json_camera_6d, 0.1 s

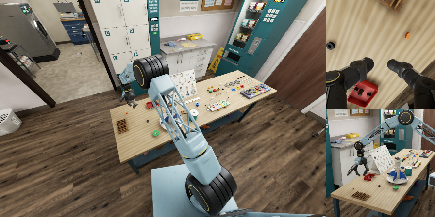R -294 -29 1028, 0 68 73, -82 -42 40, 24, tips 0 -25 176, 30 124 157, 0 23 178, -30 124 157. Base. Camera 877, 0 -68 -74
{"arm": {"position": [-0.294, -0.029, 1.028], "rotation": [-0.575, 0.600, -0.556, -0.818, -0.418, 0.395], "gripper": 0.024, "thumb": [0.000, -0.025, 0.176], "index": [0.030, 0.124, 0.157], "middle": [0.000, 0.023, 0.178], "ring": [-0.030, 0.124, 0.157]}, "base": [0.000, 0.000, 0.000]}

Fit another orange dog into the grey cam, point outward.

{"arm": {"position": [-0.347, -0.021, 1.060], "rotation": [-0.517, 0.629, -0.580, -0.856, -0.383, 0.347], "gripper": 0.024, "thumb": [0.000, -0.025, 0.176], "index": [0.030, 0.125, 0.157], "middle": [0.000, 0.022, 0.179], "ring": [-0.030, 0.124, 0.157]}, "base": [0.000, 0.000, 0.000]}
